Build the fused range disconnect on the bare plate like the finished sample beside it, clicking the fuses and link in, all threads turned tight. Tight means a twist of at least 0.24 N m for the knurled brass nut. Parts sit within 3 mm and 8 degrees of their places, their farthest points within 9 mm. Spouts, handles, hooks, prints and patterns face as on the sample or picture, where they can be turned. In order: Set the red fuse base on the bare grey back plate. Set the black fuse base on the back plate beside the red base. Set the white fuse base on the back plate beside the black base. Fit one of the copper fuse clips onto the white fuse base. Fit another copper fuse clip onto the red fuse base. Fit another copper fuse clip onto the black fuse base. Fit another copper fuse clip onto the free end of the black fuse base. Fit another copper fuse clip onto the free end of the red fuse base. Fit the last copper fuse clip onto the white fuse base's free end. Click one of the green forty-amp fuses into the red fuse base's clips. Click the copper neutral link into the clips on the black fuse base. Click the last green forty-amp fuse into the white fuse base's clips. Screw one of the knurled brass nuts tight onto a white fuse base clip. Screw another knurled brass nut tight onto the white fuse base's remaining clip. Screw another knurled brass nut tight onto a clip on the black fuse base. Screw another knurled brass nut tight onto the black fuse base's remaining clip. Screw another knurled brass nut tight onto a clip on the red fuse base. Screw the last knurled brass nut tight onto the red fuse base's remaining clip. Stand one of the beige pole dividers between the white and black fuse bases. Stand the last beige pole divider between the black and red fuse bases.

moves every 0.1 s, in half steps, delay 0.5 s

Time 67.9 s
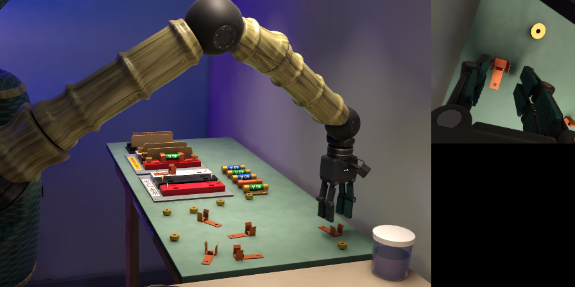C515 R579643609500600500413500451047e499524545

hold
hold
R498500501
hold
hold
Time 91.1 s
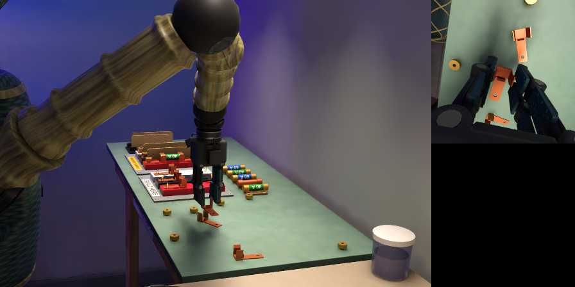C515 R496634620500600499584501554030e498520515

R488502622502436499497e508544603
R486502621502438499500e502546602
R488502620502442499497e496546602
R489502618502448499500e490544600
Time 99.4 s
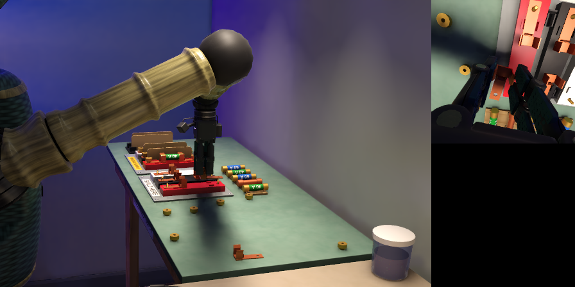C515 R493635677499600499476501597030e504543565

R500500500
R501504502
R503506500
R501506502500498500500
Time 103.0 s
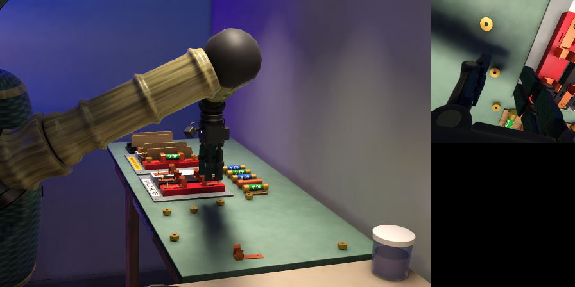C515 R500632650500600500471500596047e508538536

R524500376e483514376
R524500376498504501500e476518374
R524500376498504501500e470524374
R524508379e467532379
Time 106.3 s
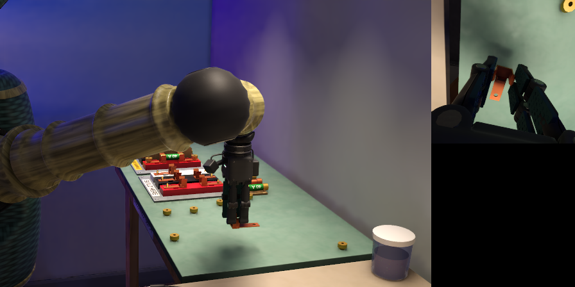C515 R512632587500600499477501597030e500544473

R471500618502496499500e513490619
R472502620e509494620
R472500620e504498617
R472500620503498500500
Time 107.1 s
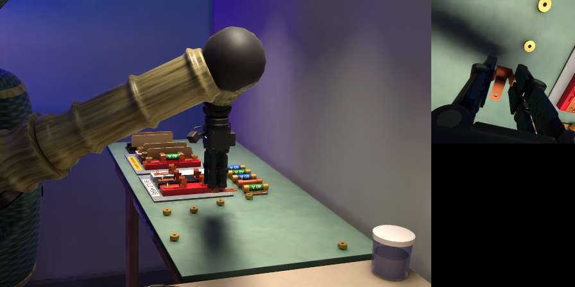C515 R499630642500600499474501596030e508536526

R474500618502498499500e476518609
R472500620502498499500e470520608
R474500618502498499500e466522606
R474504616e464528603
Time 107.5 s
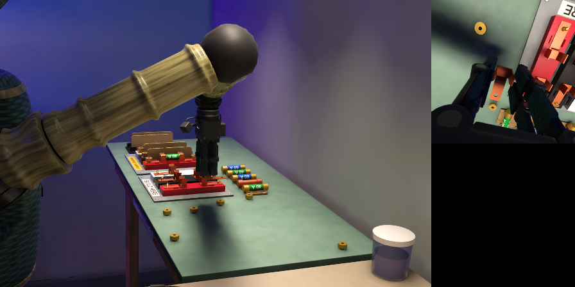C515 R494630665500600499472501596030e505537551

R476508609502498499500e460530596
R481520589e466532581
R487530566e476534559
R495532538e489528533
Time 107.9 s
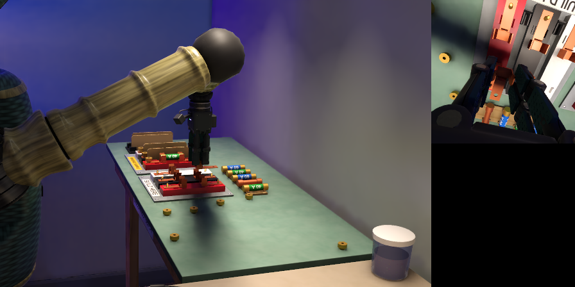C515 R488630690500600499470501595030e499542576

R500528516e496516514
R503514503
R502504499
hold
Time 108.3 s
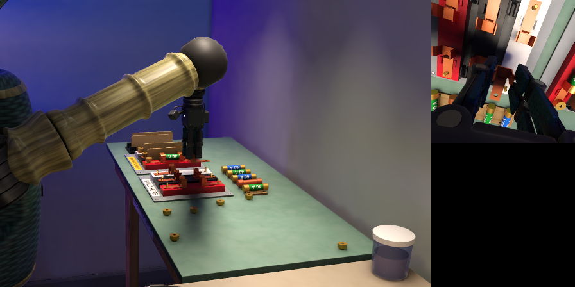C515 R483634710500600499469501595030e491549595

hold
hold
hold
R502502499
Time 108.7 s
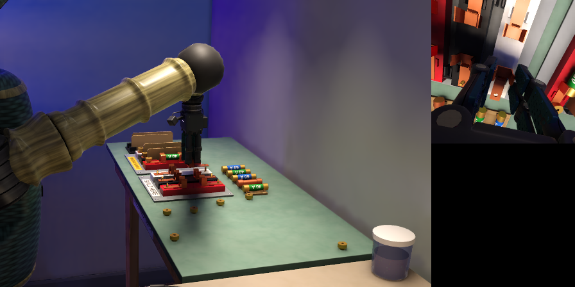C515 R483638712500600499469501595030e491551597

R503504500
R501506502
R500508500
R499508498
R499508498
R500508500
R500510500
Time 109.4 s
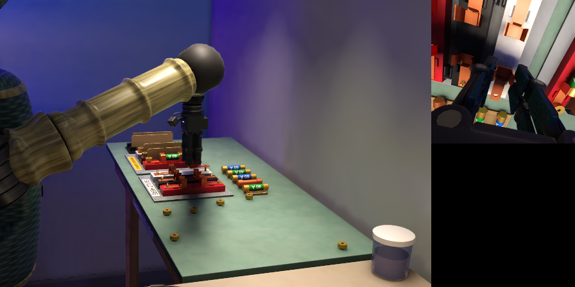C515 R484639712500600499470501595030e491552597

R500508500
R500508500
R500508500
R500510500
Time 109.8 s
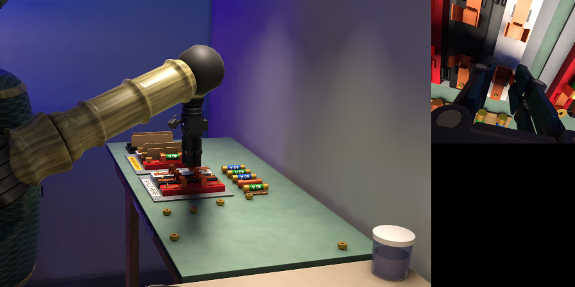C515 R484641712500600499469501595030e491552597

R500510500
R500500500
hold
hold
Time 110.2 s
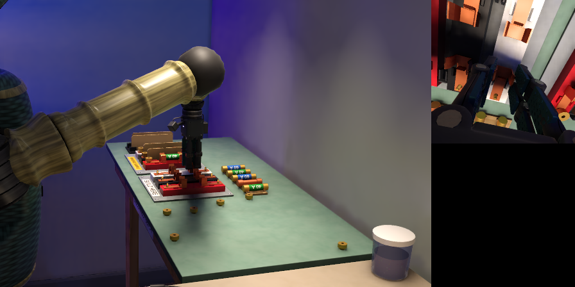C515 R484642712500600499470501595030e491553598

hold
hold
hold
R500500500500500500510
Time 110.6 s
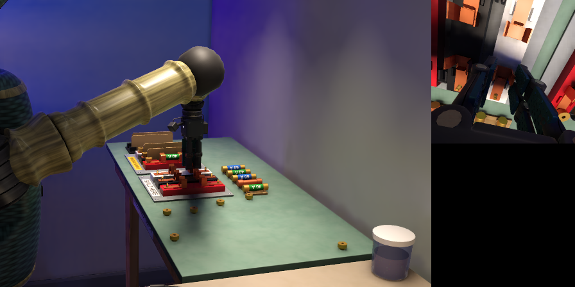C515 R484642712500600499470501595030e491553598

hold
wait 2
R500490500
R500474500502500499500
R517460504504500492500
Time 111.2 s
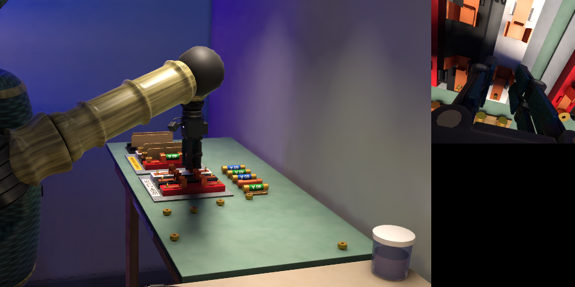C515 R484643712500600499470501595041e491553598

R547452510507496481497
R578460516511494467500e488464495
R599480522514492457500e486468496
R609496524516492453500e484474503
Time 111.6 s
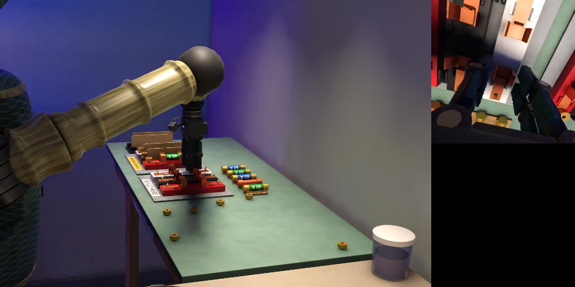C515 R484640712500600500470500595040e491551597

R606508524518492453500e487482503
R590520521516492460500
R568530516513494468500
R540534511509496480500
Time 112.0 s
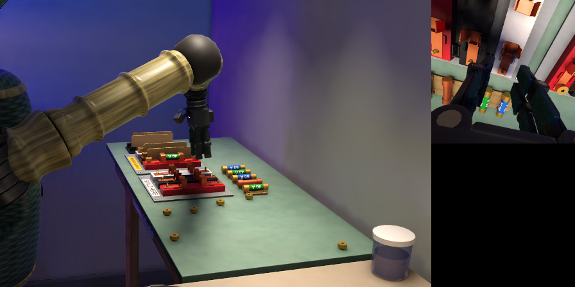C515 R496633715518598506467500594037e488544596

R518532506505498488500
R506522501
R500510500502500496500
hold
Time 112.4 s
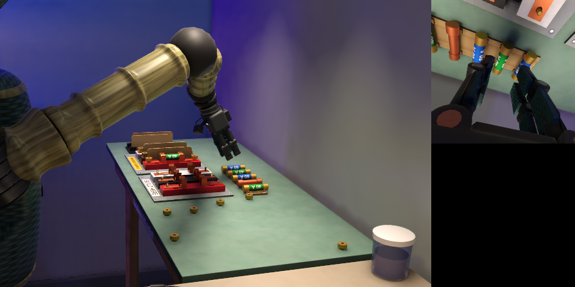C515 R519636720548586520462500592037e486542598

hold
hold
R506510501500508500500
R508520504500516500500e497524518
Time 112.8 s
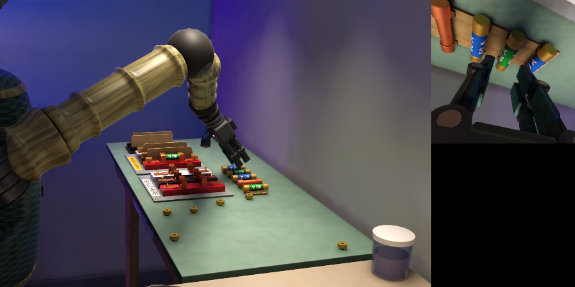C515 R522641721553582522461500592037e485543600

R505528503500514500500
R504528502500506500463
R502518499
R499508498
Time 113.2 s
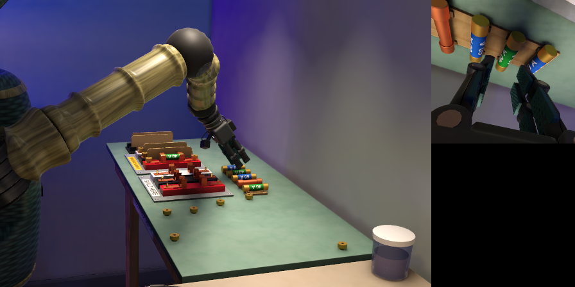C515 R522641721553582522461500592037e484543601

hold
R498502501
hold
hold
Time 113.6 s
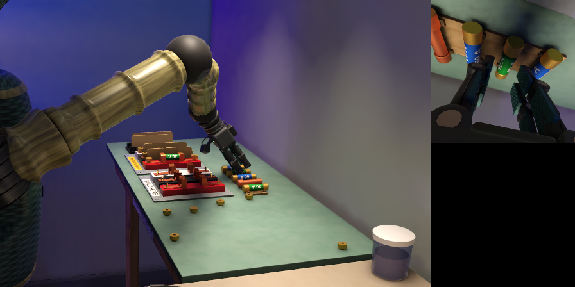C515 R523647721555582518469500595021e484548604

hold
R500502500
hold
hold
R500484500
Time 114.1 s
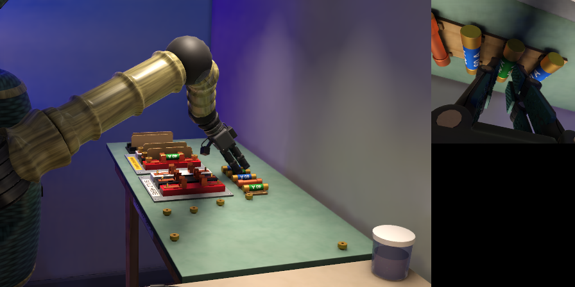C515 R523647721555582518469500595020e484548604

R496462495
R481436477e498452470
R463424455e500432453
R445436434e497422443
R431458420e491422440
R426480411498502501500e490430441
R423492408e489436444
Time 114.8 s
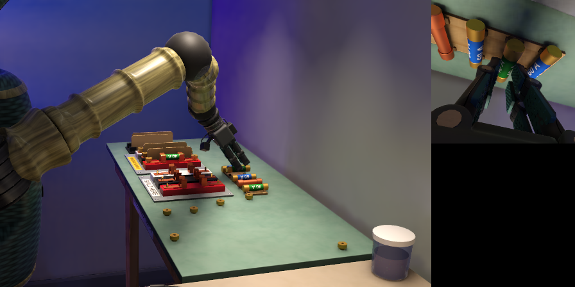C515 R520638718555582518469500595020e483542601

R423498408e489444449
R427500412e487450453
R436506426e489464465
R450512440e492476475
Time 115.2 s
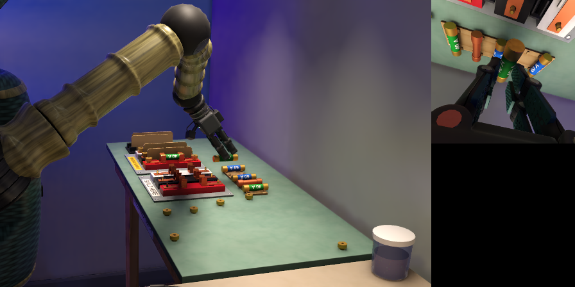C515 R507630703555581519469500595020e482525588

R468520462
R483522480
R492514494
hold
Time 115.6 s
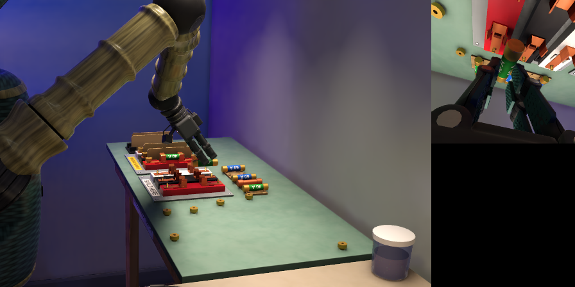C515 R492630685555581518469500595020e479515578

hold
R500500500
hold
R497504500
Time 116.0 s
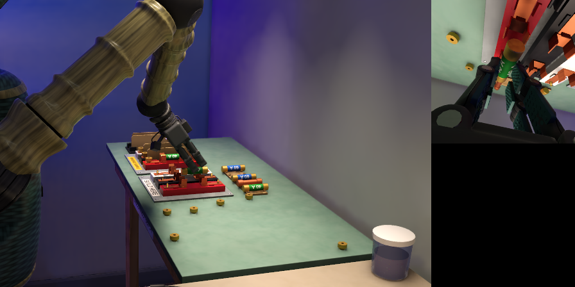C515 R487634679555582518469500595020e478513577

R496506498
R496510498
R497510500
R500510500
R500510500
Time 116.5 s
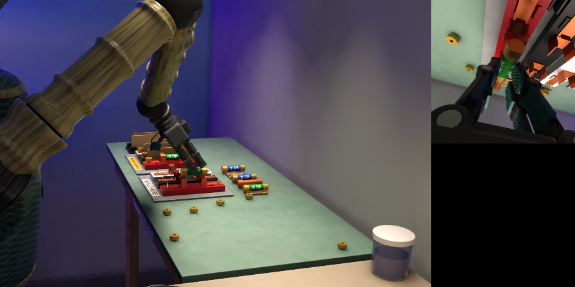C515 R487634679555582517469500595020e478513578

R500510500
R500510500
R500510500
R499510498e507508502
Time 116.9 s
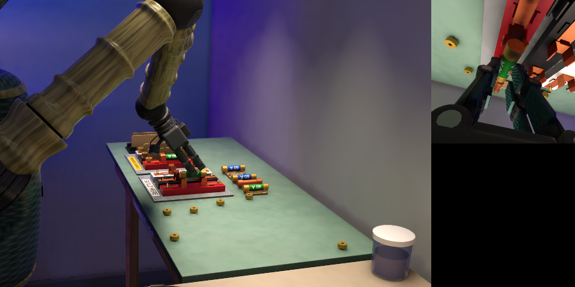C515 R486636679555582517469500595020e478514579

R497510500
R500510500
R500510500
R498508501
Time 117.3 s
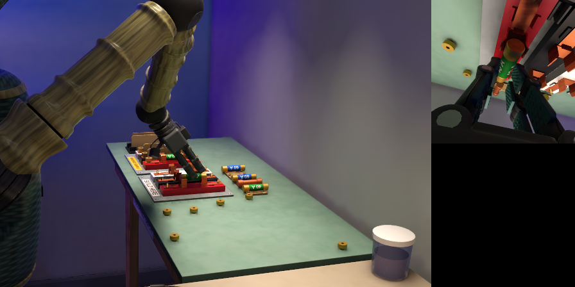C515 R487639679555582517469500595020e478515580

R500510500
R500512500
R500518500
R500522500
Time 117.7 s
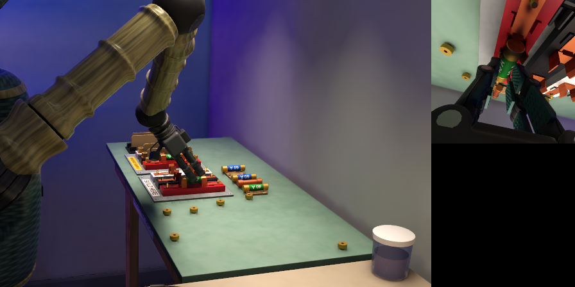C515 R486641679555582517469500595020e479517581

R500526500
R500532500
R500536500
R501502502
hold
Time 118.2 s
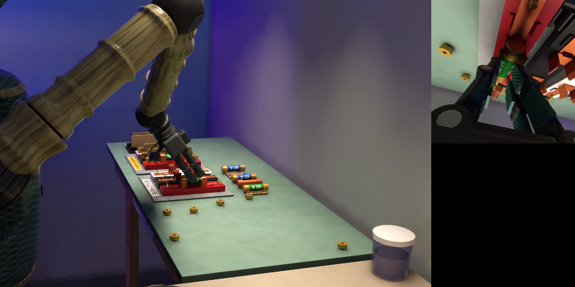C515 R486641679555582518469500595020e479517581

hold
hold
hold
hold
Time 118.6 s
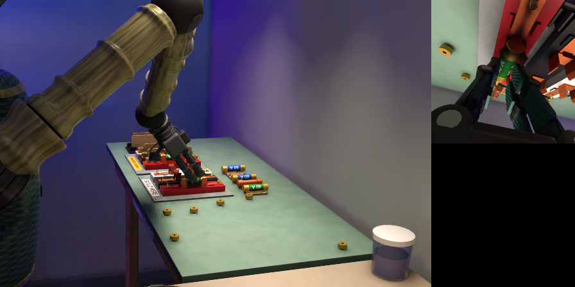C515 R486641679555582517469500595020e478516581

R500500500
hold
hold
hold
R500500500500500500511
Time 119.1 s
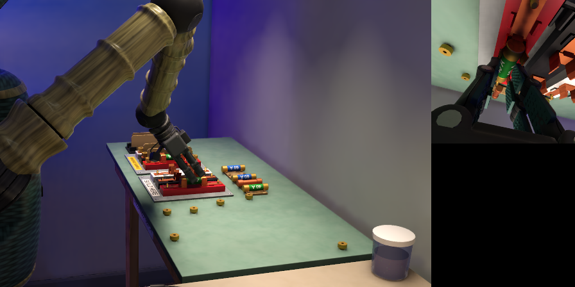C515 R487641679555582518469500595020e478516581

R498500501
R497502500
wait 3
R501480502
R508458504500500500506
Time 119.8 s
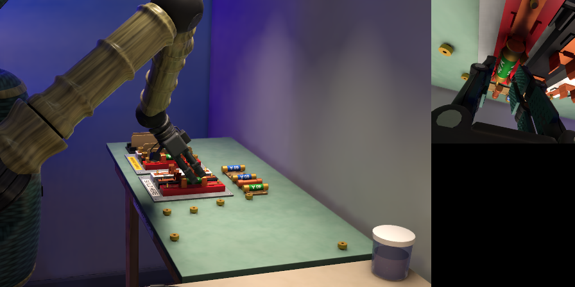C515 R486641679555582518469500595031e478516582

R540448516e509492474
R577456532e523512478
R605476545e530530493
R615494550e534542506
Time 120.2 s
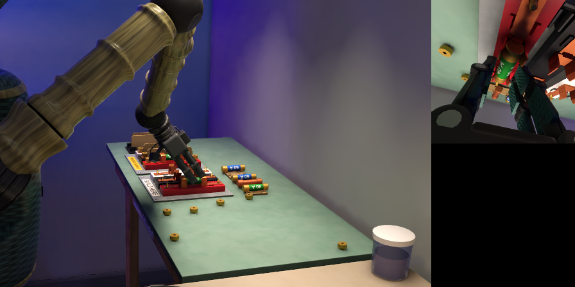C515 R487639679555582518469500595031e478515581

R616504552e536552515
R611516548e532556520
R590534539502498499500e528556524
R566544529e522552523
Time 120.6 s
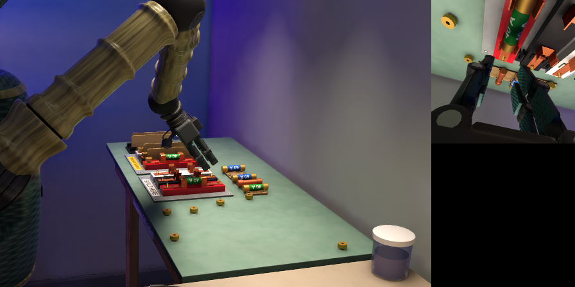C515 R501631685554582517469500595037e481517577

R535542517
R514534507
R501518502
hold
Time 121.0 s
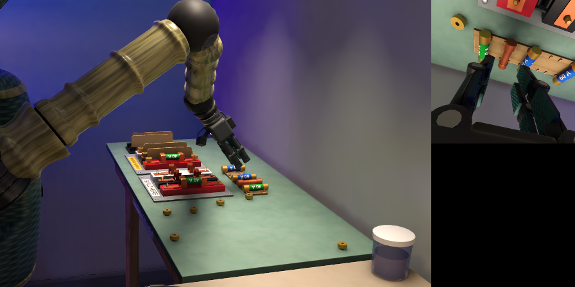C515 R526636696554583517469500595037e488529581

hold
R503510500
R508520501
R506524501
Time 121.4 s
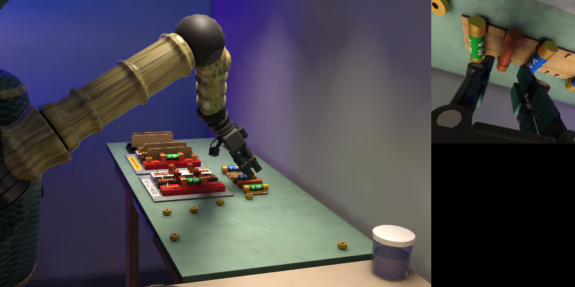C515 R529642698554582518469500595037e490534584

R502522499500500500463
R500514500e505512503
R500506500
R500502500
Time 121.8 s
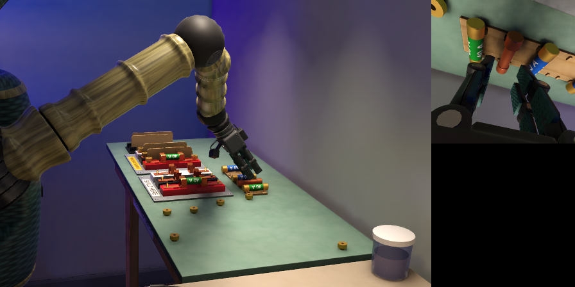C515 R530645698554582518469500595037e491535585

hold
hold
hold
hold
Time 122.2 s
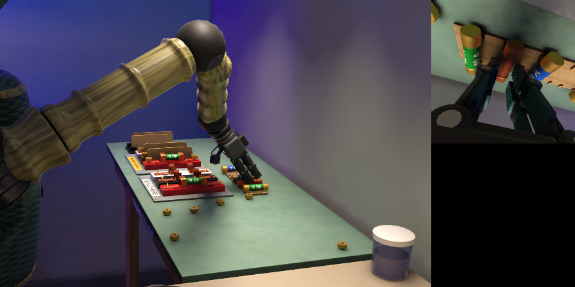C515 R531647698555582518469500595021e491537586

R500486500
R494466499
R477440498e487464485
R455426496e480452483
R427434496e471448490
R404454497e464450501
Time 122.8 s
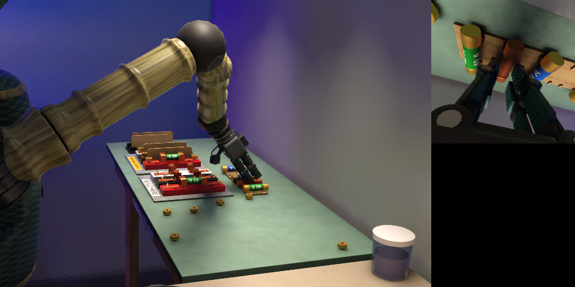C515 R530646698554582518469500595020e491537585

R391478494e461458509
R388492494e459464516
R390498493e461470519
R396500493e463474521
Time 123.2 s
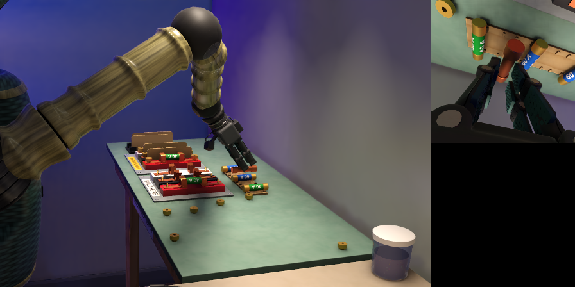C515 R521633697554582518469500595020e487527582

R412508495e468482521
R432514497e477492522
R459518498e486500517
R480518498e495506512
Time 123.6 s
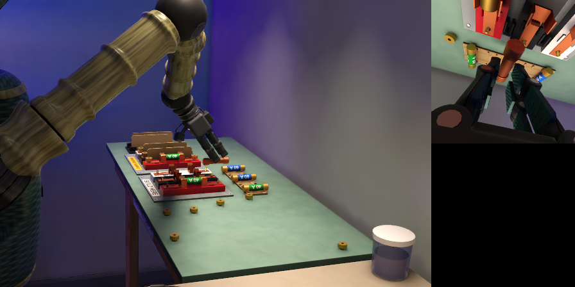C515 R495630695555582518468500595020e478519585

R492512499
hold
R500500500
hold
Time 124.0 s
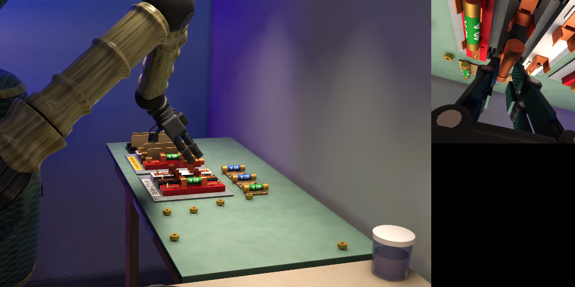C515 R482632695555582518469500595020e472516589

hold
R500502500
R497506500
R497510500
R500510500
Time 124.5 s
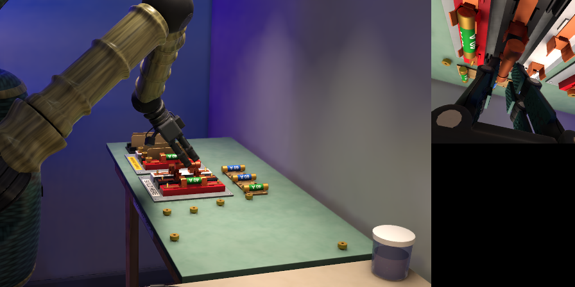C515 R482634695554582518469500595020e472517590

R500510500
R500510500
R499510498
R499510498
R498510501
